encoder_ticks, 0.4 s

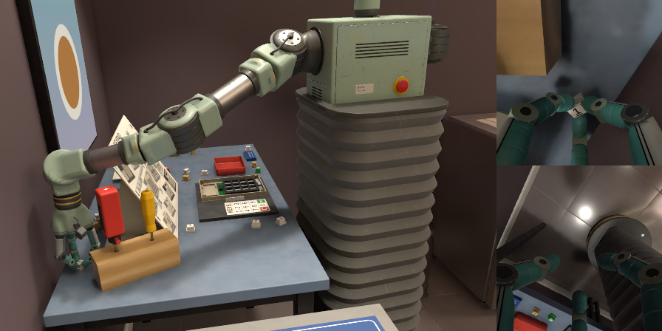R joints 89 31 -96 112 -125 101 50, 446 -108 1053, 1 0 -100, -100 1 -1, 50, tips 0 -33 147, 28 17 147, -29 17 146. L joints 128 128 -114 41 -139 92 34, -100 797 882, -2 2 -100, -78 63 3, 13, tips 0 13 146, 13 -7 147, -14 -7 146. Torso joints 501. Base. Camera -1057 589 1446, 91 -21 -35, -24 -97 -4
3066,2401,954,3322,628,3197,2620,50,0,-33,147,28,17,147,-29,17,146,3509,3508,749,2510,463,3089,2430,13,0,13,146,13,-7,147,-14,-7,146,501,0,0,2048

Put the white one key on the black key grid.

3066,2401,954,3322,628,3197,2620,50,0,-33,147,28,17,147,-30,17,147,3482,3512,764,2538,467,3105,2438,0,0,9,144,6,-3,143,-8,-5,143,501,0,0,2048
